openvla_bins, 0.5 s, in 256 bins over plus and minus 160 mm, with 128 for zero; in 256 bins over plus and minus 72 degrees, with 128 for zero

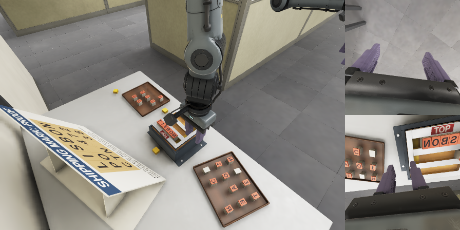R 71 64 549, 2 66 75, -67 -55 51, 34. L 671 -230 653, 2 67 74, 50 -65 57, 94. Camera 561, -2 -67 -74

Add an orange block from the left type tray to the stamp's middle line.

171 171 106 130 194 202 91 128 128 128 128 128 128 255
